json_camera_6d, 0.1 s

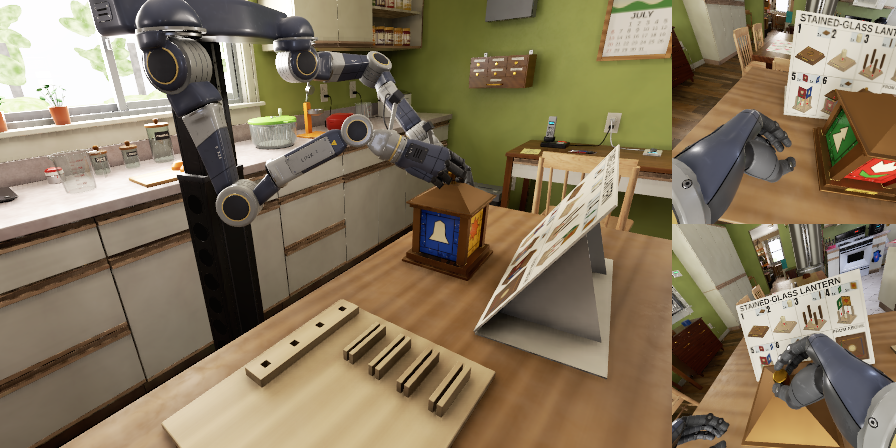R 261 -114 825, 69 33 64, 60 24 -77, 17, tips 14 29 124, 26 60 125, 4 62 125, -9 40 61, -19 35 59. L 330 -76 1024, -16 94 -31, -96 -7 27, 16, tips 15 -31 124, 21 -62 126, 4 -62 125, -12 -63 122, -28 -65 109. Base. Camera 439, -5 -92 -39
{"right": {"position": [0.261, -0.114, 0.825], "rotation": [0.406, -0.913, 0.036, 0.598, 0.236, -0.766], "gripper": 0.017, "thumb": [0.014, 0.029, 0.124], "index": [0.026, 0.060, 0.125], "middle": [0.004, 0.062, 0.125], "ring": [-0.009, 0.040, 0.061], "little": [-0.019, 0.035, 0.059]}, "left": {"position": [0.330, -0.076, 1.024], "rotation": [-0.234, -0.346, -0.909, -0.959, -0.071, 0.274], "gripper": 0.016, "thumb": [0.015, -0.031, 0.124], "index": [0.021, -0.062, 0.126], "middle": [0.004, -0.062, 0.125], "ring": [-0.012, -0.063, 0.122], "little": [-0.028, -0.065, 0.109]}, "base": [0.000, 0.000, 0.000]}

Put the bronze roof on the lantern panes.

{"right": {"position": [0.262, -0.114, 0.826], "rotation": [0.407, -0.913, 0.035, 0.599, 0.238, -0.764], "gripper": 0.003, "thumb": [0.019, 0.059, 0.112], "index": [0.022, 0.045, 0.119], "middle": [0.005, 0.048, 0.118], "ring": [-0.010, 0.040, 0.060], "little": [-0.018, 0.035, 0.060]}, "left": {"position": [0.330, -0.076, 1.024], "rotation": [-0.235, -0.345, -0.909, -0.959, -0.071, 0.275], "gripper": 0.016, "thumb": [0.015, -0.031, 0.124], "index": [0.021, -0.062, 0.126], "middle": [0.004, -0.062, 0.125], "ring": [-0.012, -0.063, 0.122], "little": [-0.028, -0.065, 0.109]}, "base": [0.000, 0.000, 0.000]}
